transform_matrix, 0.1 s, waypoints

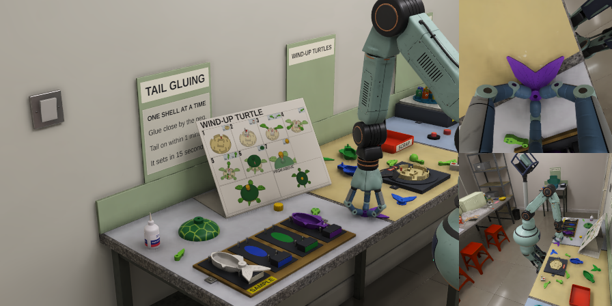R 301 -130 4, 1 0 -100, -19 98 0, 15, tips 0 -16 132, 14 8 132, -13 7 132. Base. Camera -163 1538 823, 45 -82 -34, -88 -47 -3
matrix: -0.982 -0.189 0.006 0.301 -0.189 0.982 0.000 -0.130 -0.006 -0.001 -1.000 0.004; gripper: 0.015; thumb: 0.000 -0.016 0.132; index: 0.014 0.008 0.132; middle: -0.013 0.007 0.132
base: 0.000 0.000 0.000

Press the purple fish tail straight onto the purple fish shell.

matrix: -0.982 -0.189 0.006 0.301 -0.189 0.982 0.000 -0.130 -0.006 -0.001 -1.000 0.007; gripper: 0.001; thumb: 0.000 -0.010 0.129; index: 0.005 0.002 0.126; middle: -0.005 0.002 0.126
